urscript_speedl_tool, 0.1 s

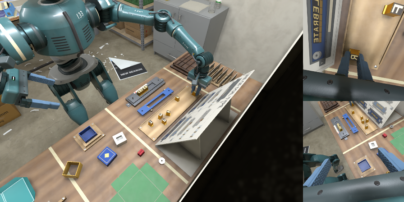R -326 394 369, 65 67 34, 46 0 -89, 110. L 243 653 623, 1 100 -1, -72 1 69, 18. Base. Camera 1534, 0 76 65, 100 0 0

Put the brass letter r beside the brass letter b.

speedl(in_tool([0.000, 0.000, 0.000, 0.00, 0.00, 0.00]), a=5) # right
rq_move(0) # right
speedl(in_tool([-0.002, 0.001, -0.011, 0.00, 0.00, 0.00]), a=5) # left
rq_move(255) # left
set_base([0.000, 0.000, 0.00])
